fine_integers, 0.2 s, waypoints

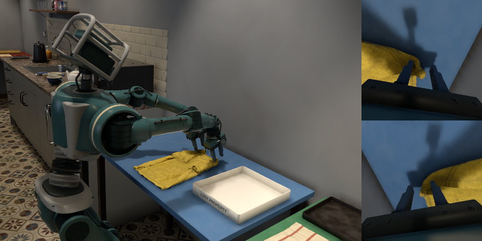R 678 -79 839, 32 1 -95, -95 -1 -32, 40. L 679 69 841, 32 1 -95, 95 -1 32, 40. Base. Camera -407 -1133 1507, 59 75 -31, 79 -60 5
67754,-7910,83854,-20543,20219,-3291,4035,67944,6865,84056,20628,20394,3496,4008,0,0,0

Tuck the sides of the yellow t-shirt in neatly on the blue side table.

67755,-7909,85131,-20549,20217,-3289,4035,67942,6864,85310,20631,20394,3487,4008,-28,0,0
